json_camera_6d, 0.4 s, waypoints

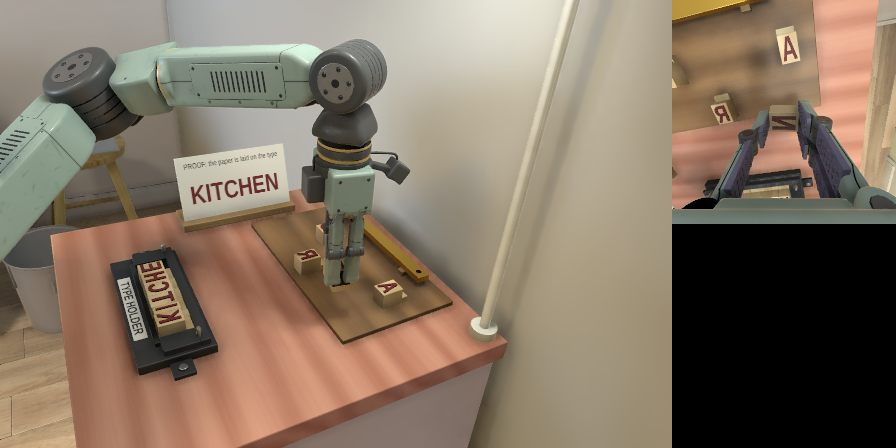R 1 49 701, -5 85 52, 31 51 -81, 33. Base. Camera 495, 6 -85 -52
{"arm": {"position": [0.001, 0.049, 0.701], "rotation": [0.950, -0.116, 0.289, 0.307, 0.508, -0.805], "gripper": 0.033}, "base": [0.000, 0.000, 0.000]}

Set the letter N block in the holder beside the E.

{"arm": {"position": [-0.094, 0.025, 0.708], "rotation": [0.574, -0.400, 0.715, 0.817, 0.336, -0.468], "gripper": 0.027}, "base": [-0.001, 0.000, 0.000]}
